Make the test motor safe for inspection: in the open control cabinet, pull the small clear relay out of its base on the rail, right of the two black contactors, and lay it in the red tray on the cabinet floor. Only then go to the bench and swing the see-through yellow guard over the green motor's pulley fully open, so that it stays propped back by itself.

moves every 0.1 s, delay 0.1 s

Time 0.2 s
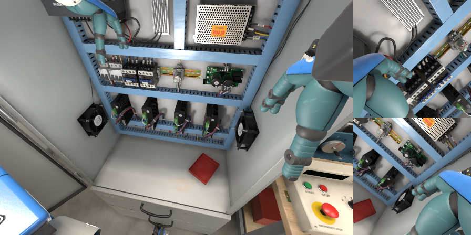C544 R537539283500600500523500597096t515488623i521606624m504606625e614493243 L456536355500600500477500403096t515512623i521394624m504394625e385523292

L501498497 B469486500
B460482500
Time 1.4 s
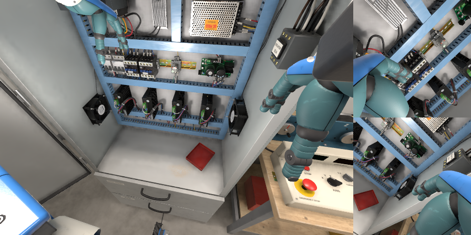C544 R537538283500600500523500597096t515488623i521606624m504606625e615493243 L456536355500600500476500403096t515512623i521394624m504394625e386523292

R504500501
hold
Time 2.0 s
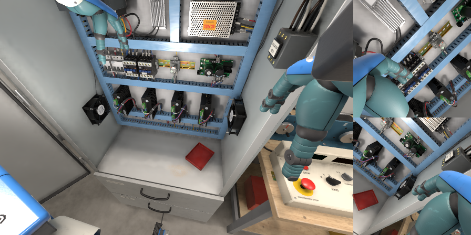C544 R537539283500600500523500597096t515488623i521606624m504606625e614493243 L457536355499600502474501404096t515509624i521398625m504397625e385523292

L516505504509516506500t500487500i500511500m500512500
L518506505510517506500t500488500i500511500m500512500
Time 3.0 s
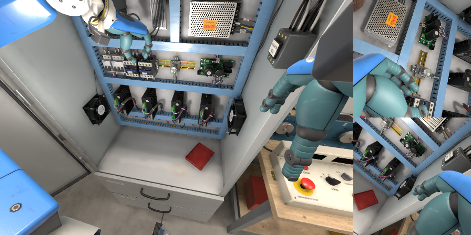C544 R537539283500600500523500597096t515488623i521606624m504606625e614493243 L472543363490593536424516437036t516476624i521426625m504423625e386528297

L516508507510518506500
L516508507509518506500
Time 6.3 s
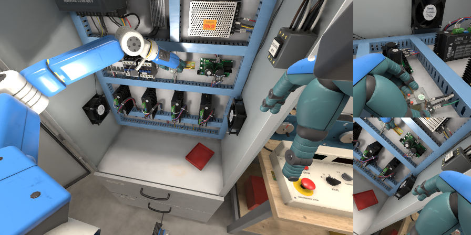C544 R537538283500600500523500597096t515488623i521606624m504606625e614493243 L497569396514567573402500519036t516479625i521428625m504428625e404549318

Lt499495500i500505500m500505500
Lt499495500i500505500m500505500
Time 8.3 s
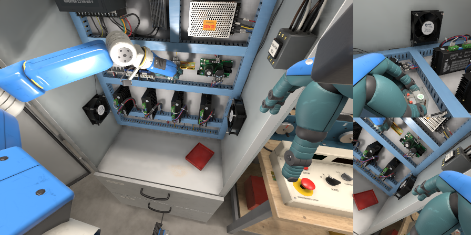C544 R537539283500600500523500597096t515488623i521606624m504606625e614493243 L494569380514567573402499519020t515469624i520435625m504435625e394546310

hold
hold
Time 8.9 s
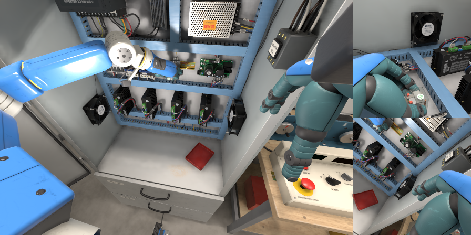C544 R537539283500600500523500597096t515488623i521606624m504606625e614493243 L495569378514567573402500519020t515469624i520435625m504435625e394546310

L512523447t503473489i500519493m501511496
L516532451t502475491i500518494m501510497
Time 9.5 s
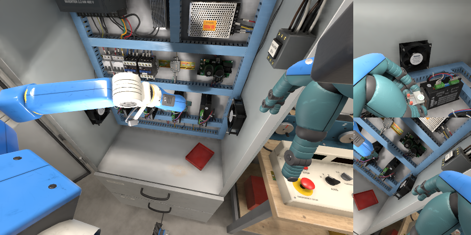C544 R537539283500600500523500597096t515488623i521606624m504606625e614493244 L503587352514567573402500519021t515471624i521436626m504435626e392555308

L524554482t502478493i499513496m500508497
L525555487500500500500t502479493
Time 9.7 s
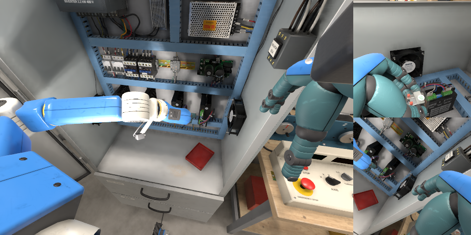C544 R537539283500600500523500597096t515488623i521606624m504606625e614493243 L507597347514567573402500519021t514471625i522436625m504435626e396564310

L525555492
L525554495
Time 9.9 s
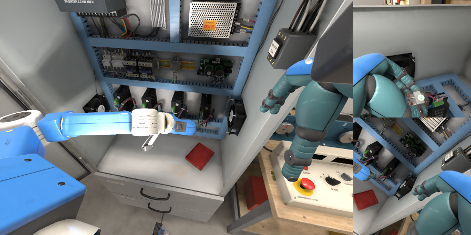C544 R537539283500600500523500597096t515488623i521606624m504606625e614493243 L512608345514567573402500519021t515471624i521436626m504435626e400575311

L524556498
L523557500e524539492
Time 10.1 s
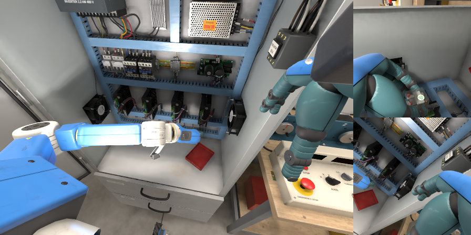C544 R537539283500600500523500597096t515488623i521606624m504606625e614493243 L517619344514567573402500519021t515471624i521436626m504435626e405584310

L522557503e524535491
L521556505e525532491
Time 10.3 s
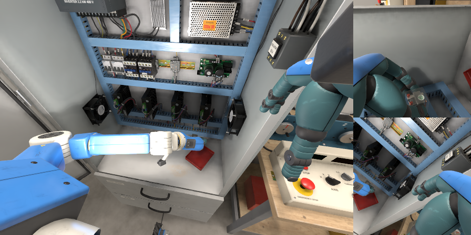C544 R537539283500600500523500597096t515488623i521606624m504606625e614493243 L521630344514567573402500519021t515471624i521436626m504435626e410592308

L520556508
L519557512
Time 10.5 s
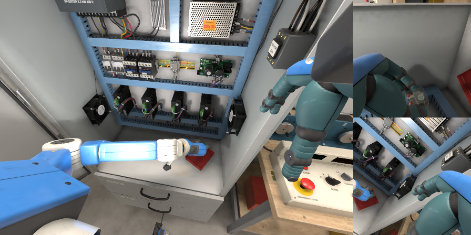C544 R537539283500600500523500597096t515488623i521606624m504606625e614493243 L526641346514567573402500519021t515471624i521436626m504435626e414598307

L517555515
L515554518
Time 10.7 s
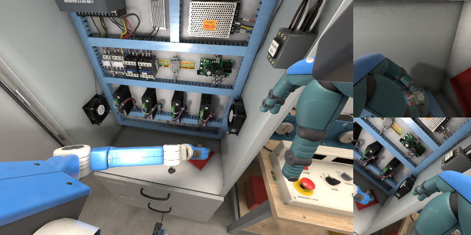C544 R537539283500600500523500597096t515488623i521606624m504606625e614493243 L529650347514567573402500519021t515471624i521436626m504435626e420604305

L514554521
L512551524
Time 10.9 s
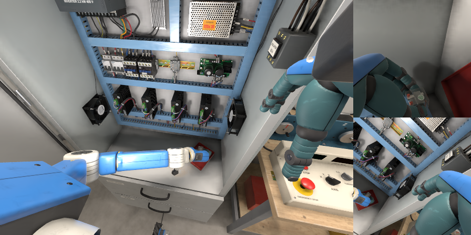C544 R537539283500600500523500597096t515488623i521606624m504606625e614493243 L533664351514567573402500519021t515471624i521436626m504435626e425608303

L510547525
L506537524
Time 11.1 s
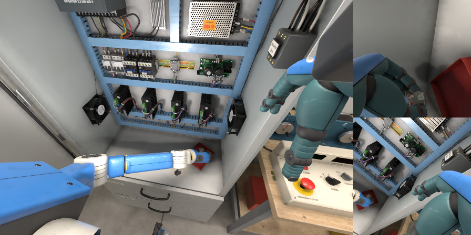C544 R537539283500600500523500597096t515488623i521606624m504606625e614493243 L535674356514567573402500519021t515471624i521436626m504435626e432612302

L504528519
L502514512
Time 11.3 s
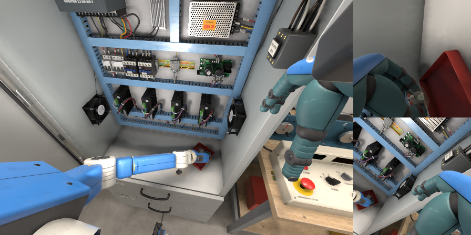C544 R537539283500600500523500597096t515488623i521606624m504606625e614493243 L537683361514567573402500519021t515471624i521436626m504435626e438613301

L500505504
hold
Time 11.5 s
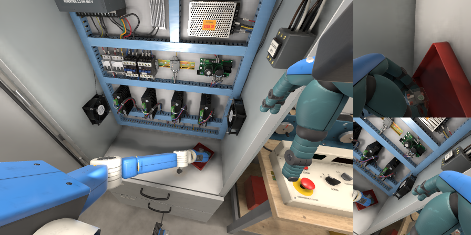C544 R537539283500600500523500597096t515488623i521606624m504606625e614493243 L537687363514567573402500519021t515471624i521436626m504435626e442614301

hold
hold
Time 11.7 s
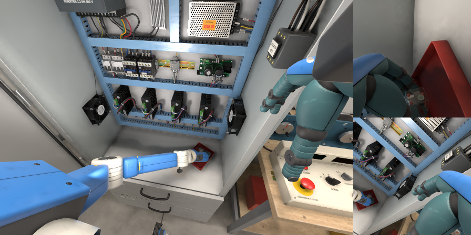C544 R537539283500600500523500597096t515488623i521606624m504606625e614493243 L537687364514567573402500519021t515471624i521436626m504435626e442614301

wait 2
L498499499
hold
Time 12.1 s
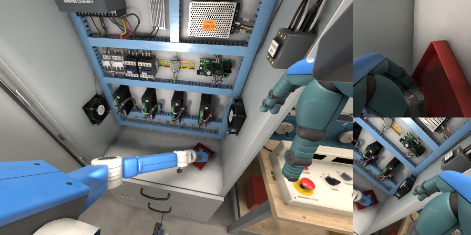C544 R537539283500600500523500597096t515488623i521606624m504606625e614493243 L537687364514567573402500519021t515471624i521436626m504435626e442614301

hold
hold
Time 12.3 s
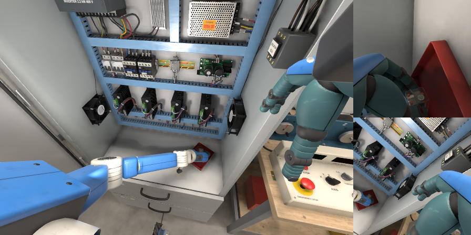C544 R537539283500600500523500597096t515488623i521606624m504606625e614493243 L537687364514567573402500519021t515471624i521436626m504435626e442614301

hold
L500499499
L500502499
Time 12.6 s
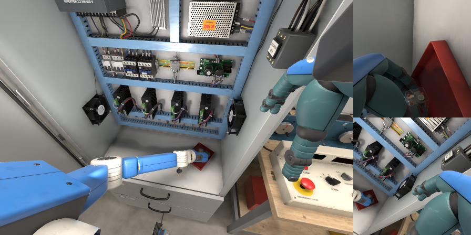C544 R537539283500600500523500597096t515488623i521606624m504606625e614493243 L537687364514567573402500519021t515471624i521436626m504435626e442614301

L500504499
L499505499500499499500
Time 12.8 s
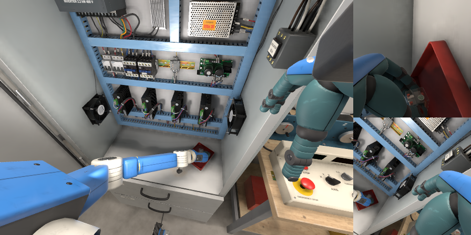C544 R537539283500600500523500597096t515488623i521606624m504606625e614493243 L537688364514567573402500519021t515471624i521436626m504435626e443614301

L499504498
L499505498
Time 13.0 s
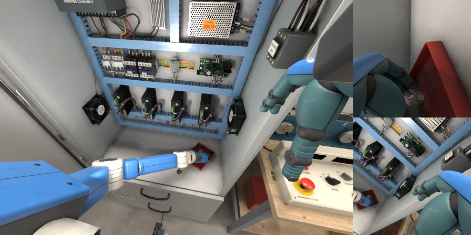C544 R537539283500600500523500597096t515488623i521606624m504606625e614493243 L537689364514567573402500518021t515471624i521436626m504435626e443615300

L500504499
L500505499
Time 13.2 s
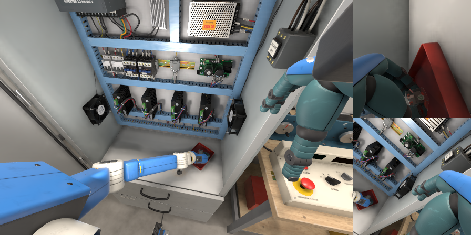C544 R537539283500600500523500597096t515488623i521606624m504606625e614493243 L537690363514567573402501518021t515471624i521436626m504435626e444616299

L499504499
L499503499
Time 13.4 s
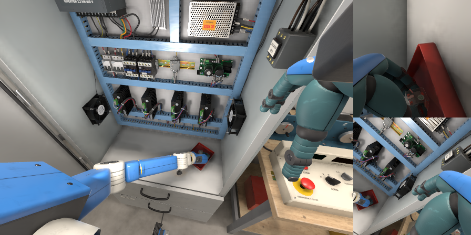C544 R537539283500600500523500597096t515488623i521606624m504606625e614493243 L537692363514567573402500518021t515471624i521436626m504435626e445616299

L499502499
L500502499
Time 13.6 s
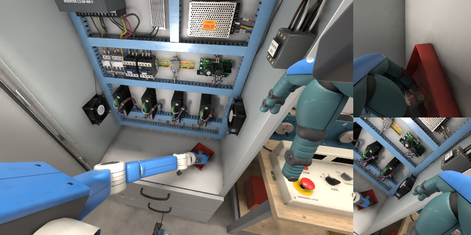C544 R537539283500600500523500597096t515488623i521606624m504606625e614493243 L537692363514567573402500518021t515471624i521436626m504435626e445616298

L499503499t503480494
L499498499
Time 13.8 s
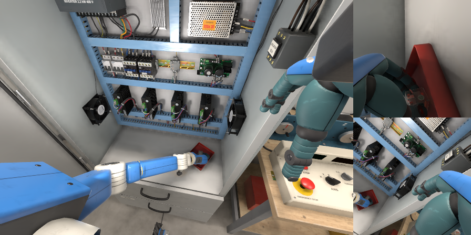C544 R537539283500600500523500597096t515488623i521606624m504606625e614493244 L537692363514567573402501518021t514471624i521436626m504435625e446617298

hold
hold
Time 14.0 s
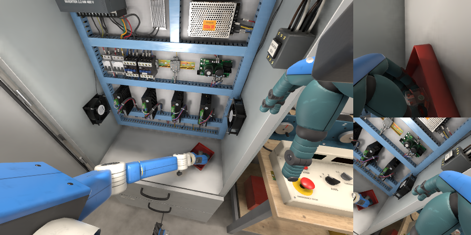C544 R537539283500600500523500597096t515488623i521606624m504606625e614493244 L537692363514567573402501518021t515472625i521436626m504435625e446617298

L500499500
hold
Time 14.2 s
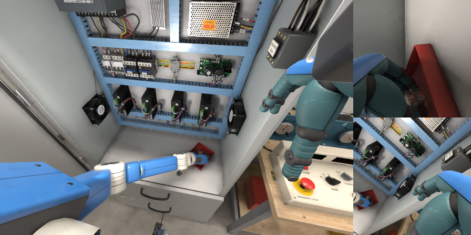C544 R537539283500600500523500597096t515488623i521606624m504606625e614493243 L537692363514567573402501518021t515472625i521436626m504435625e445617298

hold
Lt501485496i500509497m500505498
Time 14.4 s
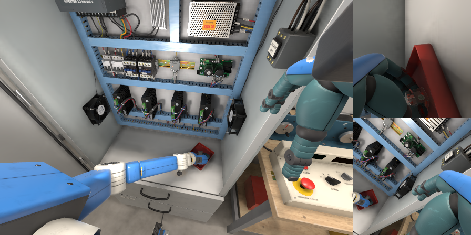C544 R537539283500600500523500597096t515488623i521606624m504606625e614493244 L537692363514567573402500518021t515472625i521436626m504435625e445617298

Lt500496499i500503499m500502499
Lt500501500i500499500m500499500
Lt500503500i500497500m500497500
Lt500505500i500494500m500495500
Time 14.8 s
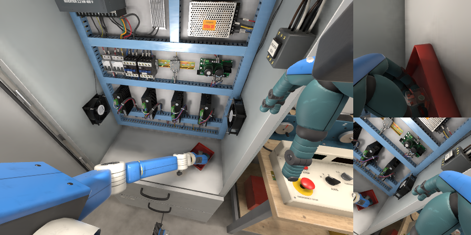C544 R537539283500600500523500597096t515488623i521606624m504606625e614493243 L537692363514567573402500518023t515473625i521435626m504435625e445617298

Lt500507500i500491500m500492500
Lt500504500i500492500m500495500
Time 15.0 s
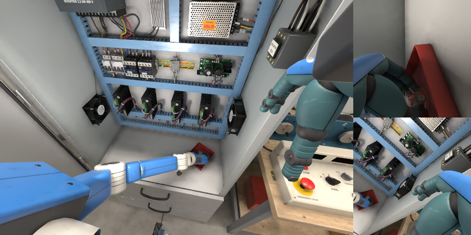C544 R537539283500600500523500597096t515488623i521606624m504606625e614493243 L537692363514567573402500518028t515475625i521433625m504432625e445617298

Li500494500
hold
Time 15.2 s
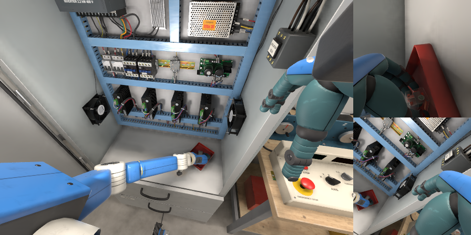C544 R537539283500600500523500597096t515488623i521606624m504606625e614493243 L537692363514567573402500518037t515479625i521427626m504427625e445617298

Li500499500
L499496497i500501500
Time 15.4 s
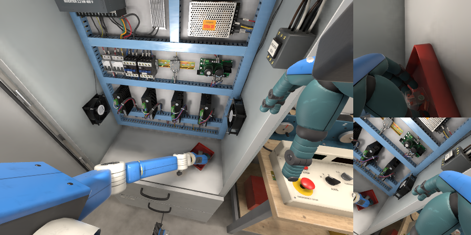C544 R537539283500600500523500597096t515488623i521606624m504606625e614493243 L537692363514567573402500518039t515480625i521424625m504427625e445617298

L498489489i500502500
L496480479i500503500
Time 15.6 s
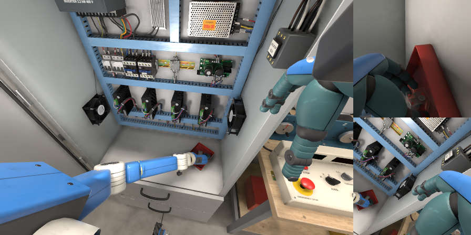C544 R537539283500600500523500597096t515488623i521606624m504606625e614493243 L537692363514567573402500518039t515480625i521425625m504427625e445617298

L494469470
L493460465
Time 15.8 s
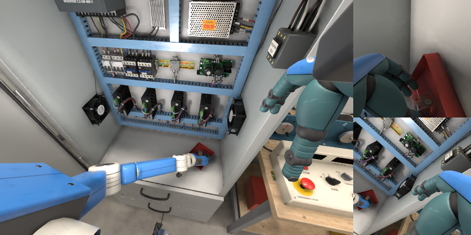C544 R537539283500600500523500597096t515488623i521606624m504606625e614493243 L536688358514567573402500518038t515480625i521427625m504427625e441617297

L493453464501501500500
L493449464
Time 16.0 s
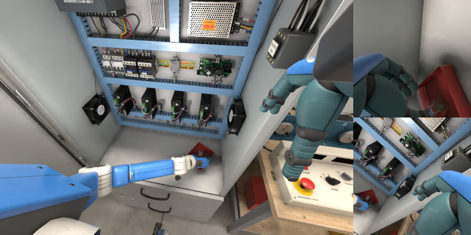C544 R537539283500600500523500597096t515488623i521606624m504606625e614493243 L535680351514567573402500518037t515480625i521427625m504427625e434617296

L494447468501500500500
L495445470501500500500
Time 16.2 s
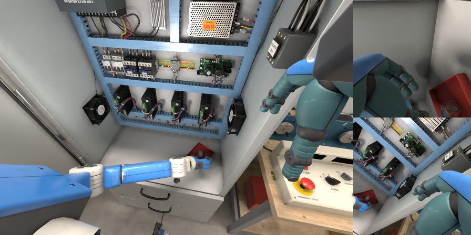C544 R537539283500600500523500597096t515488623i521606624m504606625e614493244 L534670345514566574402500519037t515480625i521427625m504427625e428616295

L496444474502500499500
L497443476
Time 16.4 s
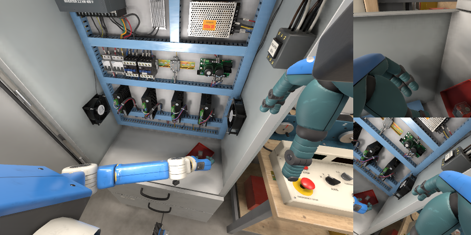C544 R537539283500600500523500597096t515488623i521606624m504606625e614493243 L533659339514566574402500519037t515480625i521427625m504427625e423614295

L497442478502500500500
L498440480502500500500
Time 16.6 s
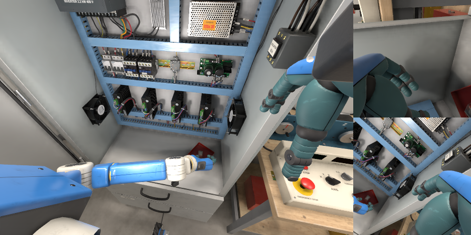C544 R537539283500600500523500597096t515488623i521606624m504606625e614493244 L532649335514565575402501519037t515480625i521427625m504427625e420613295

L497441483503500500500
L498444485
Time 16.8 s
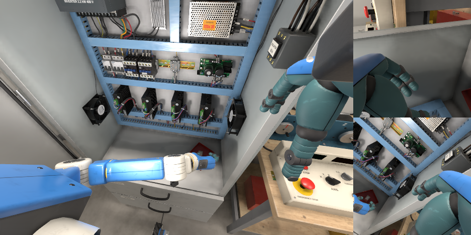C544 R537539283500600500523500597096t515488623i521606624m504606625e614493244 L532637331514564576402500519037t515480625i521427625m504427625e419611298

L499451488502500500500
L499461491
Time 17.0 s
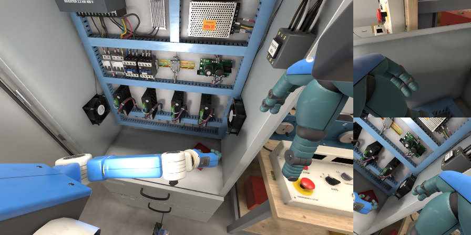C544 R537539283500600500523500597096t515488623i521606624m504606625e614493244 L531627329515563576402500519037t515480625i521427625m504427625e420608300

L499477495501500500500
hold
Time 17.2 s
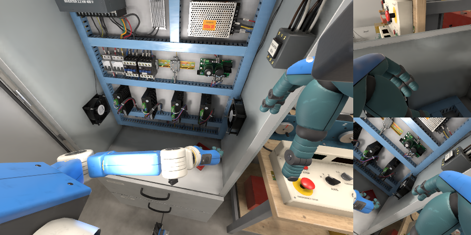C544 R537539283500600500523500597096t515488623i521606624m504606625e614493244 L531620327514562577402500519037t515480625i521427625m504427625e421607303

L500498499
hold
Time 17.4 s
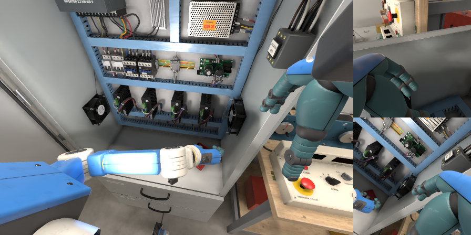C544 R537539283500600500523500597096t515488623i521606624m504606625e614493244 L531619327515562577402500519037t515480625i521427625m504427625e421606304

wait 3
L500499499
hold
L500499499
hold
hold
B499500500
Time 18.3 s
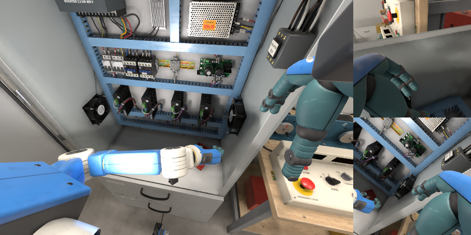C544 R537539283500600500523500597096t515488623i521606624m504606625e614493244 L531619327514562577402500519037t515480625i521427625m504427625e422606304

B490500500
B475499500
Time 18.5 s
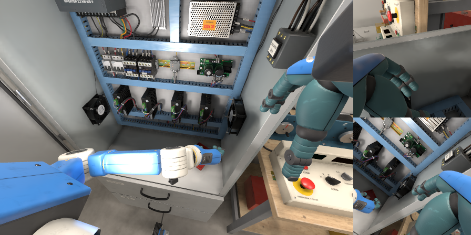C544 R537539283500600500523500597096t515488623i521606624m504606625e614493243 L531619327514562577402500519037t515480625i521427625m504427625e422606304

B459498500
B448497501
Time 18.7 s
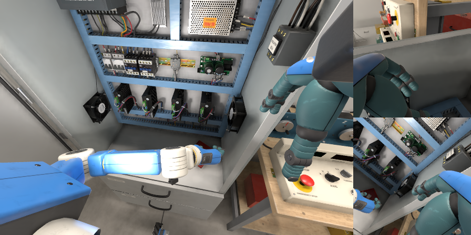C545 R537539282500600499523501597096t515488623i521606624m504606625e614493242 L531620326514563577402500519037t515480625i521427625m504427625e421606302

B444497501
B446497500
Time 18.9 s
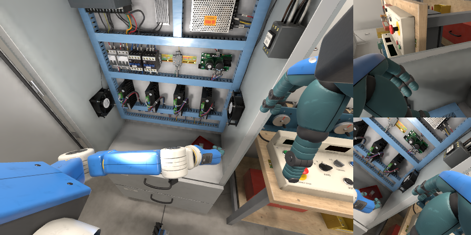C544 R537539282500600500523501597096t515488623i521606624m504606625e615493245 L531619326515562577402500519037t515480625i521427625m504427625e422606306

B454498500
B470499500
